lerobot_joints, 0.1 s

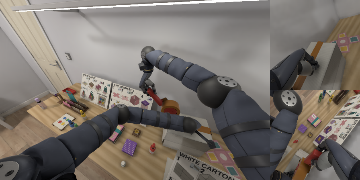R joints 100 -9 -92 43 102 -103 -30, 543 33 1217, -16 -67 -73, 2 74 -68, 16, tips 11 31 124, 17 61 125, 2 62 125, -12 54 122, -27 57 109. L joints 66 -8 -91 77 32 -58 55, 490 -240 1006, 8 -7 -99, -75 65 -11, 0, tips 14 -48 122, 22 -46 124, 5 -49 124, -13 -51 122, -28 -53 110. Torso joints 845. Base. Camera 130 25 1568, 75 21 -63, 27 -96 0
{"right_j1.pos": 99.7, "right_j2.pos": -9.4, "right_j3.pos": -91.8, "right_j4.pos": 43.4, "right_j5.pos": 101.5, "right_j6.pos": -102.8, "right_j7.pos": -29.6, "right_grip.pos": 17, "right_thumb_x.pos": 11.3, "right_thumb_y.pos": 30.7, "right_thumb_z.pos": 123.9, "right_index_x.pos": 16.8, "right_index_y.pos": 61.1, "right_index_z.pos": 125.2, "right_middle_x.pos": 1.9, "right_middle_y.pos": 62.1, "right_middle_z.pos": 125.1, "right_ring_x.pos": -12.3, "right_ring_y.pos": 53.9, "right_ring_z.pos": 121.5, "right_little_x.pos": -27.1, "right_little_y.pos": 57.1, "right_little_z.pos": 108.6, "left_j1.pos": 65.8, "left_j2.pos": -8.1, "left_j3.pos": -90.8, "left_j4.pos": 76.5, "left_j5.pos": 32.0, "left_j6.pos": -58.3, "left_j7.pos": 55.2, "left_grip.pos": 0, "left_thumb_x.pos": 13.7, "left_thumb_y.pos": -48.5, "left_thumb_z.pos": 121.5, "left_index_x.pos": 21.6, "left_index_y.pos": -46.5, "left_index_z.pos": 124.1, "left_middle_x.pos": 5.1, "left_middle_y.pos": -49.0, "left_middle_z.pos": 124.0, "left_ring_x.pos": -12.6, "left_ring_y.pos": -51.1, "left_ring_z.pos": 121.5, "left_little_x.pos": -28.0, "left_little_y.pos": -53.3, "left_little_z.pos": 109.6, "t1.pos": 844.8, "forward.pos": 0.0, "left.pos": 0.0, "turn_left.pos": 0.0}

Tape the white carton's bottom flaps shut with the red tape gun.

{"right_j1.pos": 99.6, "right_j2.pos": -9.5, "right_j3.pos": -92.0, "right_j4.pos": 42.6, "right_j5.pos": 101.4, "right_j6.pos": -102.9, "right_j7.pos": -30.3, "right_grip.pos": 1, "right_thumb_x.pos": 16.1, "right_thumb_y.pos": 64.8, "right_thumb_z.pos": 109.0, "right_index_x.pos": 19.6, "right_index_y.pos": 38.9, "right_index_z.pos": 116.1, "right_middle_x.pos": 3.7, "right_middle_y.pos": 52.1, "right_middle_z.pos": 121.1, "right_ring_x.pos": -12.3, "right_ring_y.pos": 54.1, "right_ring_z.pos": 121.6, "right_little_x.pos": -27.1, "right_little_y.pos": 57.1, "right_little_z.pos": 108.6, "left_j1.pos": 65.1, "left_j2.pos": -8.4, "left_j3.pos": -91.4, "left_j4.pos": 75.0, "left_j5.pos": 32.0, "left_j6.pos": -57.6, "left_j7.pos": 55.0, "left_grip.pos": 0, "left_thumb_x.pos": 19.5, "left_thumb_y.pos": -75.8, "left_thumb_z.pos": 105.1, "left_index_x.pos": 18.8, "left_index_y.pos": -31.4, "left_index_z.pos": 115.6, "left_middle_x.pos": 5.2, "left_middle_y.pos": -40.9, "left_middle_z.pos": 119.8, "left_ring_x.pos": -12.6, "left_ring_y.pos": -51.3, "left_ring_z.pos": 121.5, "left_little_x.pos": -27.9, "left_little_y.pos": -53.3, "left_little_z.pos": 109.6, "t1.pos": 844.2, "forward.pos": 0.0, "left.pos": 0.0, "turn_left.pos": 0.0}
